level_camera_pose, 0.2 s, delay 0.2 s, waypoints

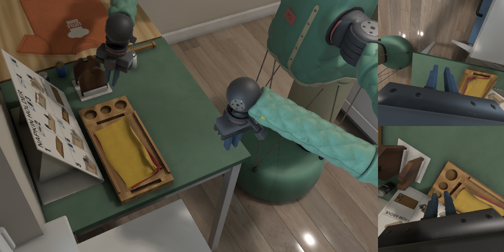R -200 991 991, -19 98 -10, 94 15 -31, 16. L 182 946 711, -1 100 0, -88 -1 -47, 16. Base. Camera 1129, 5 77 63, 100 -6 0
R450748498481598490594515469016 L546736428499600500412499453016 B500500500

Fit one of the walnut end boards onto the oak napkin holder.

R442743505488599494581506442016 L545737428499600500412499453016
